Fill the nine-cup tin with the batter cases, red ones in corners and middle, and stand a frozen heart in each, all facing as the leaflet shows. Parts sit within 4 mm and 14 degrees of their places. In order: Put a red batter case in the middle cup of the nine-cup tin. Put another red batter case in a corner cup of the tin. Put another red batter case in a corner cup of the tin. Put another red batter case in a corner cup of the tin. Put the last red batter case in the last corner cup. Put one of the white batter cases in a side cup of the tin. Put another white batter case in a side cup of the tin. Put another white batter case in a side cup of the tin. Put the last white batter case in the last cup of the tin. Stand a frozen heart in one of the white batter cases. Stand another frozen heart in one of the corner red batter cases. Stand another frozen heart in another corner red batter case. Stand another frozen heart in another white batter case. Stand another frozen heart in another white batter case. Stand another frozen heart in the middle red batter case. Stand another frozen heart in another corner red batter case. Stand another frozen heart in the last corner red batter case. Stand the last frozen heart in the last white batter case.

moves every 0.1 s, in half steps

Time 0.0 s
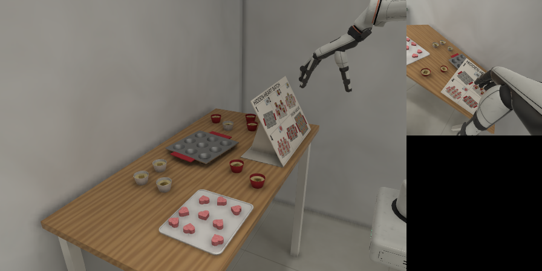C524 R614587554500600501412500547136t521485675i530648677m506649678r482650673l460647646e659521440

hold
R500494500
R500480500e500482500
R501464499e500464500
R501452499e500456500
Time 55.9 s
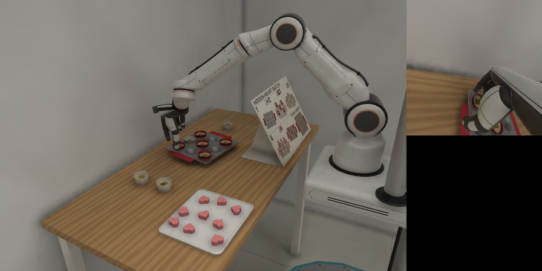C524 R460648565501600501452499588051t521516677i521616678m509561605r486557593l470555583e566532513

R444498396497462500500
R441496393499462501500r500500501
R445496395497462503500
R445496395496462502500
R447496402497464503500
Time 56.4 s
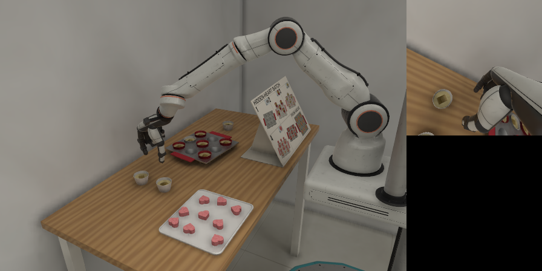C524 R445648538501600501426500568051t521516677i521616678m509561605r486557594l470556584e562534504

R453496413497468503500
R462496426497474503500l500500501
R475496450497484503500
R488498472497490500500
R495498487497494500500
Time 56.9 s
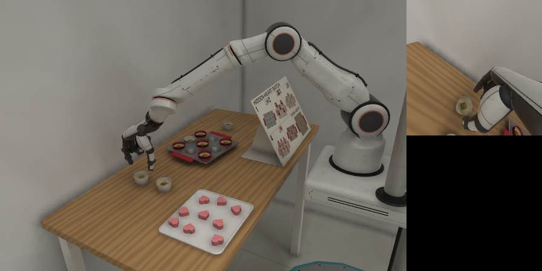C524 R436647521501600501413501550051t521516677i521616678m509561605r486557594l469556585e559537500

R498498496
hold
hold
hold
R501516501t500503500i500497500
R501534501t500505500i500495500
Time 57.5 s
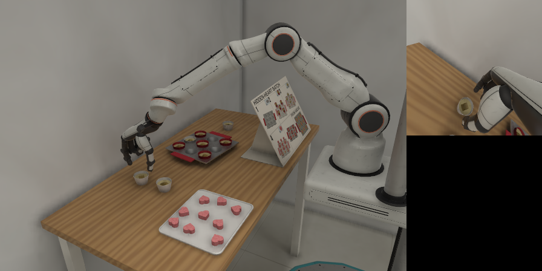C524 R435649520501600500413500550050t521517677i521616678m509561605r486557594l469556585e558538500

R501542501
R501534501t500504500i500494500
R503522500t500504500i500494500
R503516500t500504500i500494500
R503508500t500504500i500493500
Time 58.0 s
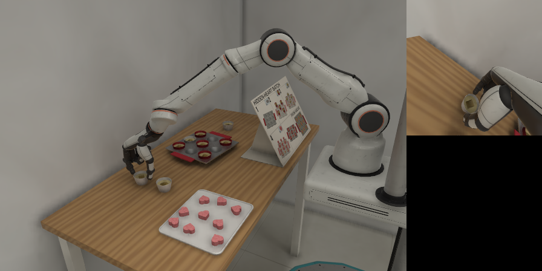C524 R435658520501600500413501550039t521524677i521606678m509561605r486557594l469556585e555541500

Rt500505500i500493500
Rt500505500i500493500
Rt500506500i500493500
Rt501503499i501495499r500500499l501500499
Rt501505499i501493498m500500496r500500496l501500496
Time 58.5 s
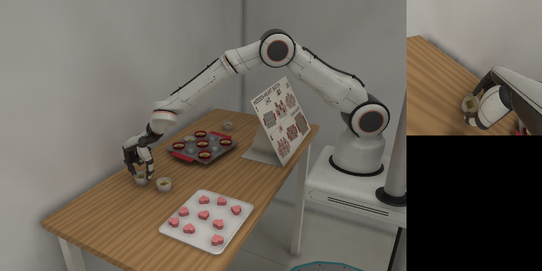C524 R435658520501600500413500550032t521528677i521601679m509561605r486557594l469556585e555542500

Ri501494498m500499495
R503484503t500506499m500500495r500500496l501500496
R506468505500502500500i500496499m500500495r500500496l501501496
R522458526501514501500
R544460549500528500500m500501496r500501497l500501497
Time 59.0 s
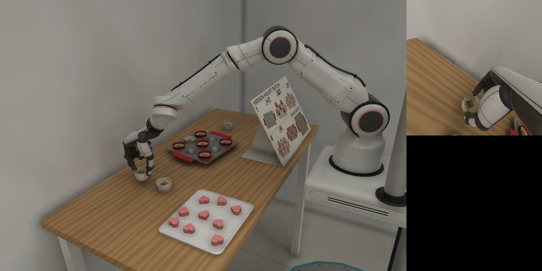C524 R437653522500600500416500554032t521528677i521600678m509561597r486557587l470557578e558538500

R561466570500538500500
R570478581500544500500i501494499m500501498r499501498l500501498
R575486583500546500500r499502498
R577488585501546499500
R580486585501546496500
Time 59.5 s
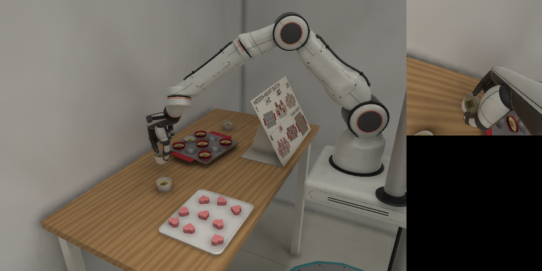C524 R455647543499600500443500582032t521528677i521600678m509563594r486559584l470558576e566530504

R578488581501544496500
R579488582501544499500
R578490581501542499500
R571492571501538499500
R562498557501532496500
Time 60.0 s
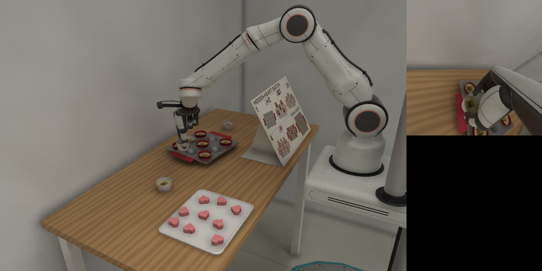C524 R475644565498600499480500598032t521528677i522600678m509563594r486559584l470558576e572526509

R543500539501522496500
R525500523501512499500
R515500511501506499500
R507498504
R503498500501502499500
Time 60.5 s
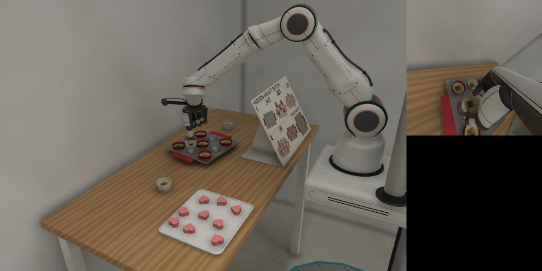C524 R481645571500600500491500600032t521528677i522600678m509563594r486559584l470558576e573525511

hold
hold
R501498501
R501502501
R503518503
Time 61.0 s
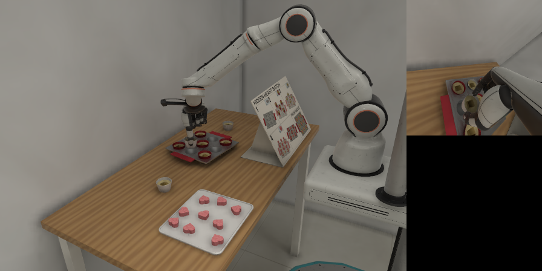C524 R481645571500600500492500600032t521528677i522600678m509563594r486559584l470558576e573526511

R503534503
R504542501
R504538501
R503528500
R503520500
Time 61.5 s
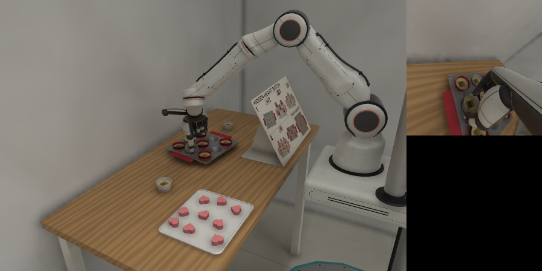C524 R481656571500600500492500600032t521528677i522600678m509563594r486559584l470558576e569530513

R503512500
R503506500
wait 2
R503500500t500503500i500497500
R503502500t500499500i500499500
Ri500501500
R503498500t500499500i500502500
